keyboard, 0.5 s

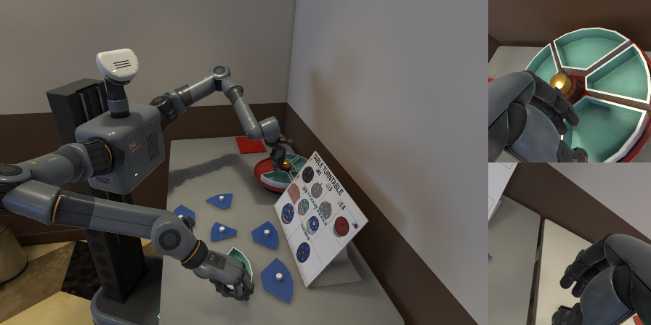R -14 638 478, 16 99 -2, 97 -16 -17, 26, tips 16 25 123, 25 68 124, 6 68 124, -13 40 67. L 156 701 1161, -9 98 -16, -46 -18 -87, 27, tips 17 -25 123, 25 -68 125, 6 -68 124, -13 -40 66. Base. Camera 841, 1 51 86, 100 -2 0

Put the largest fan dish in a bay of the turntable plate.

L> a35 f19 s112 k1 e9 j1
